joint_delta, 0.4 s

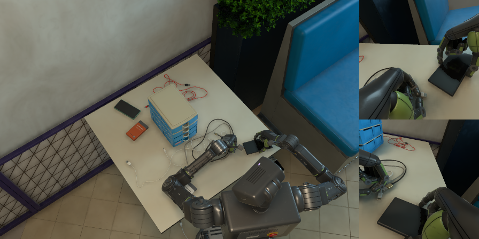R joints 17 45 -24 118 -130 63 -141, 451 -166 14, -4 42 -91, 99 14 1, 46, tips 18 4 124, 15 85 125, 7 45 63, -10 43 56, -22 42 51. L joints 41 22 -55 108 37 -71 49, 447 -39 16, -14 -33 -93, -93 37 0, 0, tips 17 -38 106, 19 -54 107, 7 -44 69, -10 -41 62, -21 -40 56. Torso joints 311. Base. Camera -373 341 1812, 50 -5 -86, -15 -99 -2

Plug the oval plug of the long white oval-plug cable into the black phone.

R497498497497496496498485t498514500i501486500m500500501r500500499l501500500 L556508494407701553265511t500510500i498488500m500500505r500500503l500501503 B500500500
